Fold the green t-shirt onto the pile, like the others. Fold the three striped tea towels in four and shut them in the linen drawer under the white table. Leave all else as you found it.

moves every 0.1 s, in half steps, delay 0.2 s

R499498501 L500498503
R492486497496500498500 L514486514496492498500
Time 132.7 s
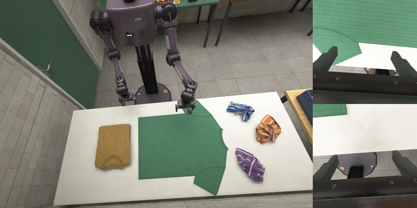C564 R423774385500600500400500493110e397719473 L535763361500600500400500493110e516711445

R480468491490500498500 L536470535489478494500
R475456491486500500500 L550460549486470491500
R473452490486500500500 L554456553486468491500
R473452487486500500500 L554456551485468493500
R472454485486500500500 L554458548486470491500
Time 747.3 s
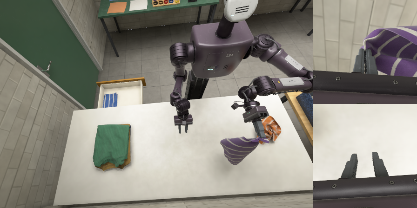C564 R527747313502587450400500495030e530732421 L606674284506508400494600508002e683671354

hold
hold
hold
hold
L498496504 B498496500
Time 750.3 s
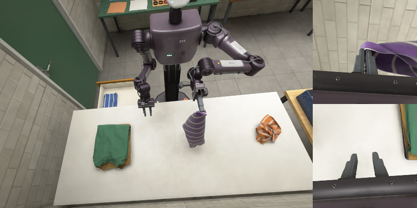C564 R467747345502587450400500495030e470732453 L545672317506506400499600506002e622671385

hold
hold
hold
hold
hold
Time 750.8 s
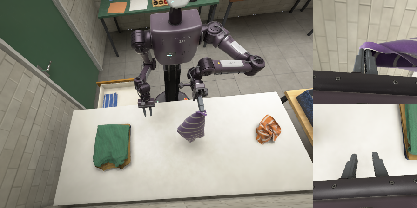C564 R467747345502587450400500495030e470732453 L545672317506506400499600506002e622671385

hold
hold
R504502504500498500503
R528516512496486498500
R556532521490474496504
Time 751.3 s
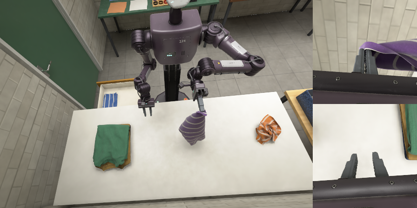C564 R468747345502587450400500495030e470732453 L545672317506506400499600506002e622671385

R569538528489470497500
R570540530489468497500
R570542530489468494500
R572542528490468493504
R572542528490468496500
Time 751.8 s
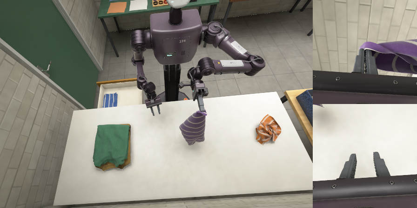C564 R484756351518582446405501470034e446728462 L545672317506506400499600506002e622671385

R573540530489468497500
R571538531487468495500
R564536530489470494500
R541522519494482497500
R513506507499494499503
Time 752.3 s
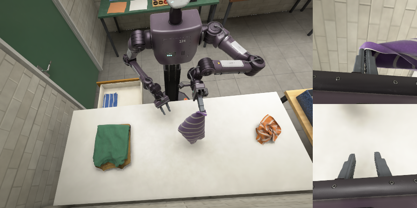C564 R502766358536576446416500445038e430722461 L545672317506506400499600506002e622671385

hold
hold
hold
hold
hold
